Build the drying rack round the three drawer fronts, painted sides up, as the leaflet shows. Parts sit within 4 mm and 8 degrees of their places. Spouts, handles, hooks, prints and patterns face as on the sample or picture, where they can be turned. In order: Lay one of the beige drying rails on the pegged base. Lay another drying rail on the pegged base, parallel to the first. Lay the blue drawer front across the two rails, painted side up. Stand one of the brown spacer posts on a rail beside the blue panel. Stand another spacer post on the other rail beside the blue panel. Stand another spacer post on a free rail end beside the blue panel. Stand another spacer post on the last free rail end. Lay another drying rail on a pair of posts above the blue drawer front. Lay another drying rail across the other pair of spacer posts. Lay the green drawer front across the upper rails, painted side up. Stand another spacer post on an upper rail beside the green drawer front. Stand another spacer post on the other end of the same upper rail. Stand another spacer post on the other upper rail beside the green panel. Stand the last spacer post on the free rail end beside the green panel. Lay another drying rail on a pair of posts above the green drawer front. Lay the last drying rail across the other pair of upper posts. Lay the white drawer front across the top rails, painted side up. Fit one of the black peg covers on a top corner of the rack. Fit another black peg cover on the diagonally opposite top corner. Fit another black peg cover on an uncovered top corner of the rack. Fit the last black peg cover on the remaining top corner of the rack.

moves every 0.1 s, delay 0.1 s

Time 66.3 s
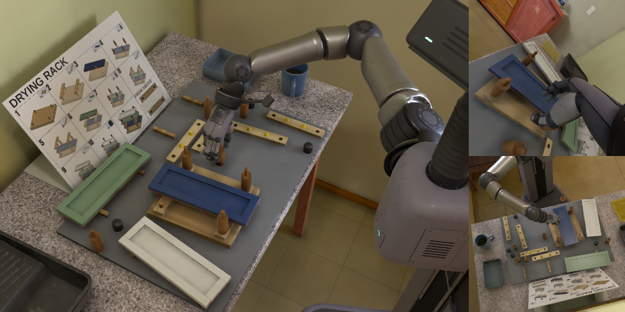C549 R492729453500600499448499415037t512515604i520564606m505564605r492534555e573675488

R498514545
R499518527501497500500
R499519513
R500515504
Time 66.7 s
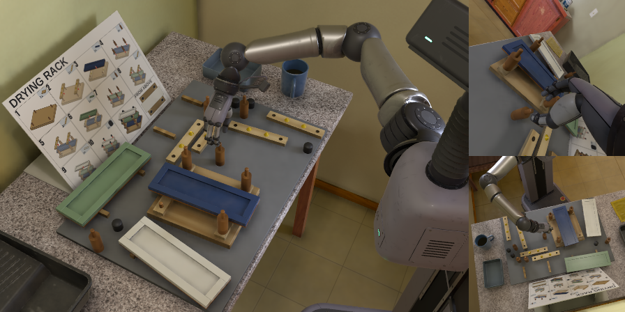C549 R491734468500600499452499413037t512515604i520564606m505564605r492534555e573677488

R500508501501500500500
hold
hold
hold
R500506499
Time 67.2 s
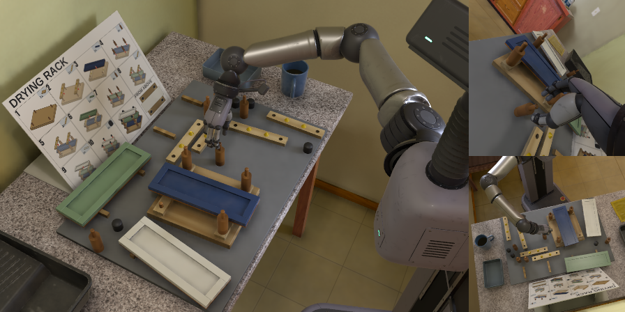C549 R491737468500600500452500412037t512515604i520564606m505564605r492534555e572677488

R500514499e499508501
R500524499e497509499
R500529499
R500528499
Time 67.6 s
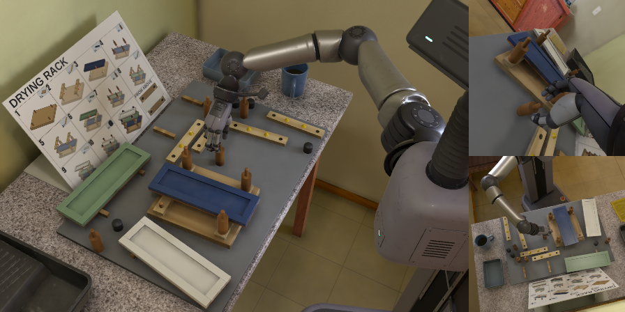C549 R491742468500600500452500412037t512515604i520564606m505564605r492534555e571679488

R501524499
R500516499
hold
hold
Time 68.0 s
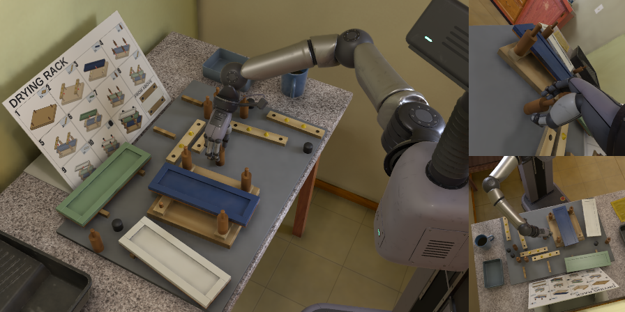C549 R491749468500600500452500412037t512515604i520564606m505564605r492534555e570681488

R501500499
hold
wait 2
Rt500504500i500495500m500496500
Rt500505500i500494500
